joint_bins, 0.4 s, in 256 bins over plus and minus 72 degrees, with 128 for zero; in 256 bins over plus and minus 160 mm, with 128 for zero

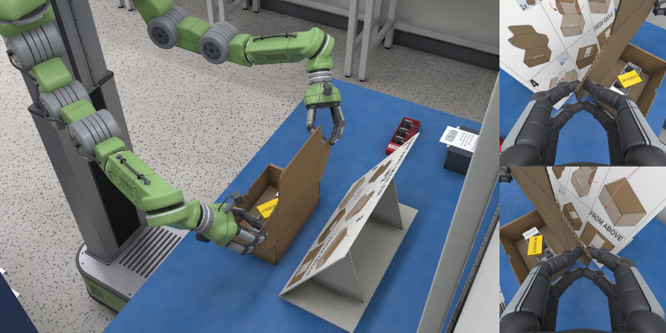R joints 20 41 42 17 76 -102 51, 747 -256 183, 44 57 -69, 79 -61 0, 1, tips 18 -6 147, 18 11 146, -18 6 145, -18 -5 145. L joints 5 28 46 35 67 -98 67, 745 99 182, 44 -57 -69, -79 -62 0, 1, tips 18 7 146, 18 -9 146, -18 -4 146, -18 7 146. Torso joints 764. Base. Camera 1199 -897 1180, -41 58 -71, 84 53 -5

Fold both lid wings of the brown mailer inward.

129 107 149 135 129 124 136 0 128 128 128 128 128 128 128 128 128 128 128 128 127 111 141 138 126 126 137 0 128 127 128 128 129 127 128 128 128 128 127 128 128 128 128 128
